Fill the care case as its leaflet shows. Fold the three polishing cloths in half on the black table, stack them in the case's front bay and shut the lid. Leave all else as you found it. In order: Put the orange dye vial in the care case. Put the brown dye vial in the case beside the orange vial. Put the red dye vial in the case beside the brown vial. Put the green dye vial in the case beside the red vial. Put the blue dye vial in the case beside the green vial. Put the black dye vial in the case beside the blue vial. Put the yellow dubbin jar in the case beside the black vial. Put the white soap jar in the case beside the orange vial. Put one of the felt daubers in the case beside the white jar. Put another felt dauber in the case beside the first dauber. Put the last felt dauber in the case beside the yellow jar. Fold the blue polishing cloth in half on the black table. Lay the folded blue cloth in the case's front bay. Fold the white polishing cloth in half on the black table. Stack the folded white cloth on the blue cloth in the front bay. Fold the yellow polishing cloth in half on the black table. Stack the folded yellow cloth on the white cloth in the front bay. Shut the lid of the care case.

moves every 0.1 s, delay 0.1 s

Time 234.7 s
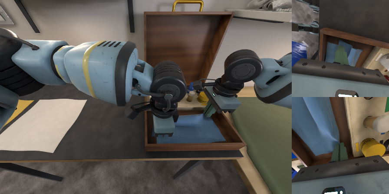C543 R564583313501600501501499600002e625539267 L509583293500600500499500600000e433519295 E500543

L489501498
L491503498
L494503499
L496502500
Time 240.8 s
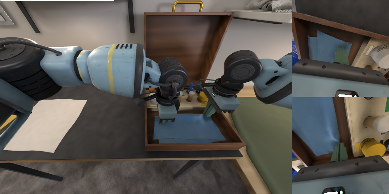C543 R564583313501600501501499600002e625539268 L515586307500600500499500600000e439523296 E500543

L498503508
L498503508
L498503508
L499503507
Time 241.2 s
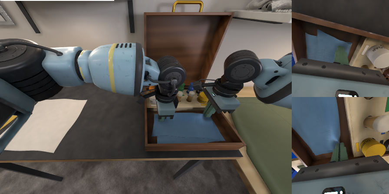C543 R564583313501600501501499600002e625539268 L515586310500600500499500600000e439524296 E500543

hold
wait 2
L499501501
L499498500500500500510
L498495499501500500507
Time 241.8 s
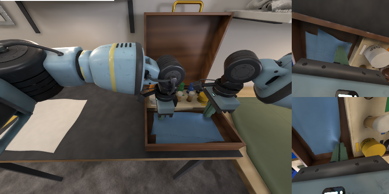C543 R564583313501600501501499600002e625539267 L514585311500600500499500600000e439524296 E500543

L497491497501500500512
L493491493
L490493488500500500513
L488495485
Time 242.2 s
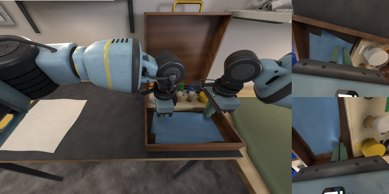C543 R564583313501600501501499600002e625539267 L513582309500600501499499600012e437522296 E500543

L487497484500500500506
L488500484
L490502485499500500504
L491505487
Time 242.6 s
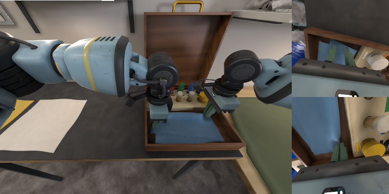C543 R564583313501600501501499600002e625539267 L507581302500600501499499600031e430520295 E500543

L493507489
L495506493
L497503496
hold
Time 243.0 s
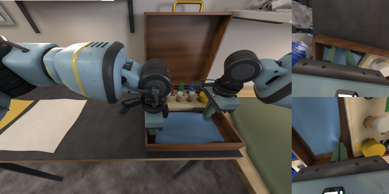C543 R564583313501600501501499600002e625539267 L504584298500600501499499600031e427521295 E500543

L500501500
hold
hold
L501501502
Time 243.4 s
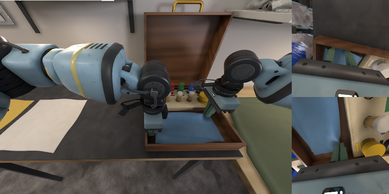C543 R564583313501600501501499600002e625539267 L504584297500600501499499600031e427521295 E500543

L502503504
L502504504
L501504504
L501504502
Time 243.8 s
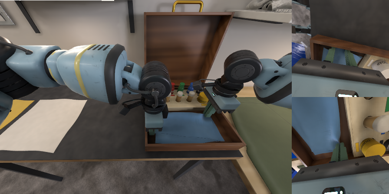C543 R564583313501600501501499600002e625539267 L504585299500600501499499600031e428522295 E500543

L500504500500500500497
L500504501
L500503501500500500495
L500503502
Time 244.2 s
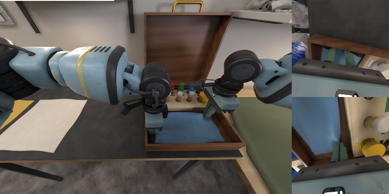C543 R564583313501600501501499600002e625539268 L505586300500600501499499600023e428522296 E500543

L500503502500500500494e499497499
Le500497499
L499503501500500500494
L499503502
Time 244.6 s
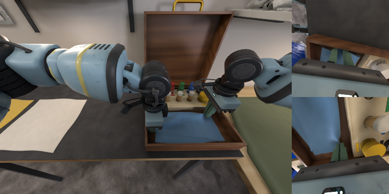C543 R564583312501600501501499600002e625539267 L505585300501600501499499600013e428521295 E500543

L499503502500500501496
L499503503
L500503502500500500495
L500504502
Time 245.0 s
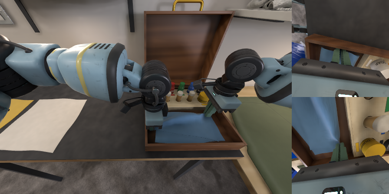C543 R564583312501600501501499600002e625539267 L505585301501600501499499600003e428521295 E500543

L499503502
hold
hold
hold
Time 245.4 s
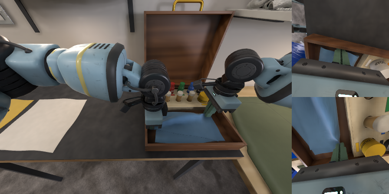C543 R564583312501600501501499600002e625539267 L505585301501600501499499600002e428521295 E500543

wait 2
L500502501500500501500
L500499502
L500494502
L500489502
L501485503
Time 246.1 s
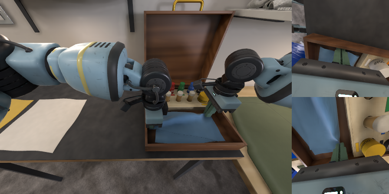C543 R564583312501600501501499600002e625539267 L505583301500600501499499600002e428520295 E500543

L501483504499500501500
L502482506
L503482506
L504482506
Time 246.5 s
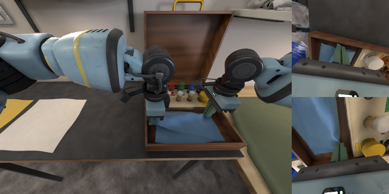C543 R564583312501600501501499600002e625539267 L505576303499600500499500600002e430517294 E500543

L504483507
L504483506
L504483505
L503484504
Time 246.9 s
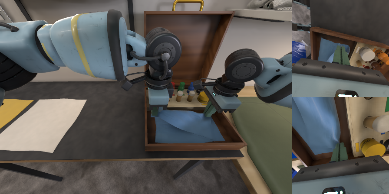C543 R564583312501600501501499600002e625539267 L507568306499600500499500600002e432514293 E500543

L502487503
L501492503
L501495502
hold
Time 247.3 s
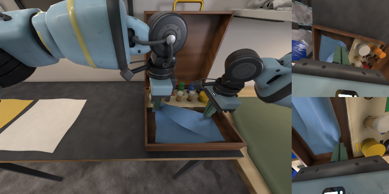C543 R564583312501600501501499600002e625539267 L508563307499600500499500600002e433512292 E500543

hold
hold
hold
hold
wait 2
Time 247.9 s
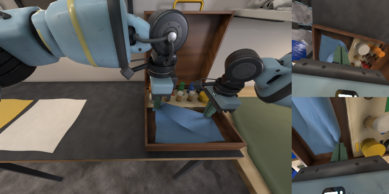C543 R564583312501600501501499600002e625539267 L508563307499600500499500600002e433512292 E500543

hold
L500501499
L500501497
L500503494
L501504491501499499500
L501506489
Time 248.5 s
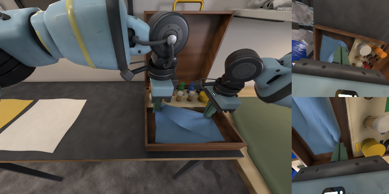C543 R564583312501600501501499600002e625539267 L508564305500600501498499600002e433512292 E500543

L500508489
L500510489
L501510489e499499500
L501510490
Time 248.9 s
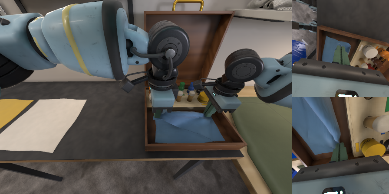C543 R564583312501600501501499600002e625539267 L508568300500600501498499600002e432513293 E500543

L501511490
L500513491
L500513492
L500513493
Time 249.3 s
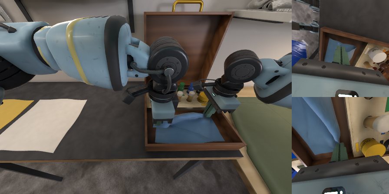C543 R564583313501600501501499600002e625539267 L509574296500600501498499600002e432515293 E500543

L500513493
L500513494
L500514495
L500512496
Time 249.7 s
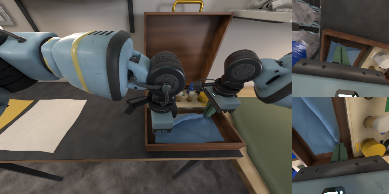C543 R564583313501600501501499600002e625539267 L509580294500600501498499600002e432517294 E500543

L500510497
L500507498
L500504499
L500502499
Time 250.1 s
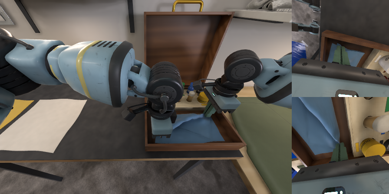C543 R564583313501600501501499600002e625539267 L509583293500600501498499600002e432519295 E500543

hold
L500500500
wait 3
L500503500
R500500500500500500518 L500506500
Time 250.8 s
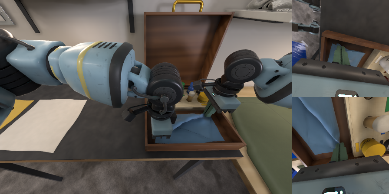C543 R564583313501600501501499600002e625539267 L509583293500600501498499600002e432519295 E500543

R500500501 L500507500
R500499503 L500505500
L500503500
hold
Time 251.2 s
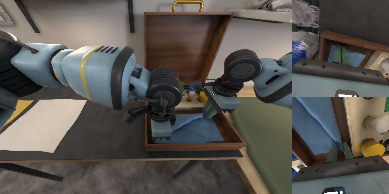C543 R564583313501600501501499600020e625539268 L509585293500600501498499600002e433520295 E500543

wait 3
R500498500
R500494500
R500490500
R500487499499501500497
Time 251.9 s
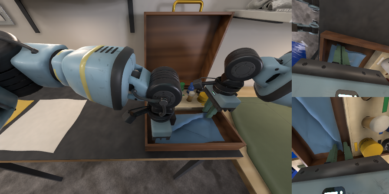C543 R564581313501600501501499600020e625538268 L509585293500600501498499600002e433520295 E500543

R498489495499502500497
R496493492500503500494
R493496486500503500500
R490497480500503500496
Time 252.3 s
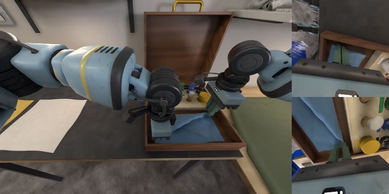C543 R563577310501600501504499600014e625537268 L509585293500600501498499600002e433520295 E500543

R489499478500503500500
R490500479500504500500
R490502479500504500500e500495499
R490504480499504500490
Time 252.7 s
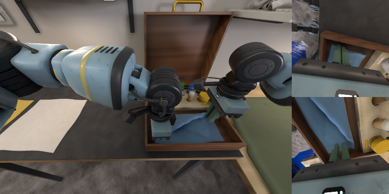C543 R558577301501600501510499600010e625536267 L509585293500600501498499600002e433520295 E500543

R491507482499504500500
R492510485500503500500
R495511490500502500500
R498511495
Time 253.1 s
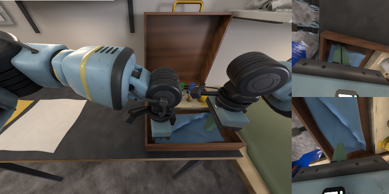C543 R554580294501600501515499599000e625537268 L509585293500600501498499600002e433520295 E500543

R499509498
R499506500
R500503501
hold
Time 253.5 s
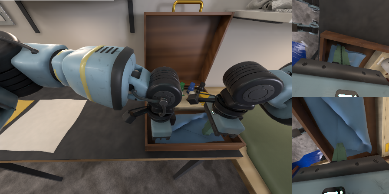C543 R553584293501600500515499599000e625538268 L509585293500600501498499600002e433520295 E500543

hold
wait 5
R500503500
R500506500
R500506500
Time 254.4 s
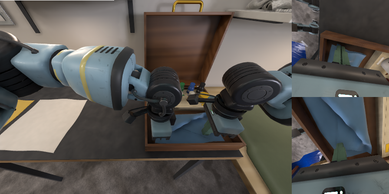C543 R554585293501600500515500599000e625539268 L509585293500600501498499600002e433520295 E500543

R500504501
hold
R501501500
R502501500500499500500
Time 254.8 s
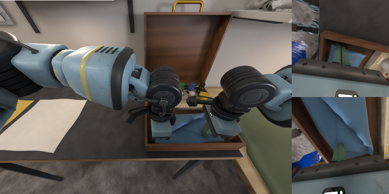C543 R554586293501600500515500599000e625539268 L509585293500600501498499600002e433520295 E500543

R504501500500497500500
R507501500500495500500
R508501501500494500500
R508501501500494500500
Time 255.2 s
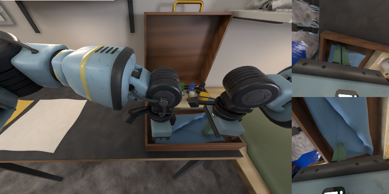C543 R556586293501600500510500599000e627540265 L509585293500600501498499600002e433520295 E500543

R508501500500494500500
R506501500
hold
hold
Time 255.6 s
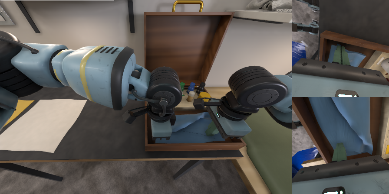C543 R558586293501600501503499600000e629540264 L509585293500600501498499600002e433520295 E500543

hold
R503501499500498500500
R505501499500496500500
R507501498500494500500
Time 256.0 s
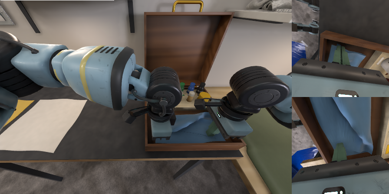C543 R559586293500600501500499600000e629540263 L509585293500600501498499600002e433520295 E500543

R509501497500494500500
R509501497500493500500
R509501497500493500500
R509501497500494499500
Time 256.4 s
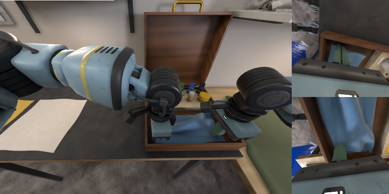C543 R563586291500600501490499600000e632541259 L509585293500600501498499600002e433520295 E500543

R507501498500495499500
R504501499
hold
R501501500
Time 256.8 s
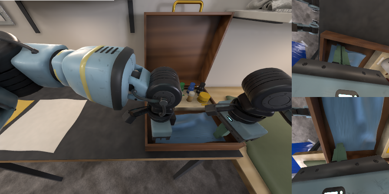C543 R565586291501600501486499599000e633541257 L509585293500600501498499600002e433520295 E500543

hold
L500503500500500500510
L500502499500500500508
L500502497500500500513
L500502496
L499502496499501500507
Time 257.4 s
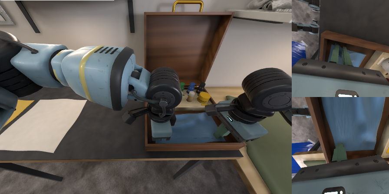C543 R565586291501600501486499599000e633541257 L509585292501600501498499600015e433520295 E500543

L499502496
L500502496500500501506
L500502496
L500502496500500500504
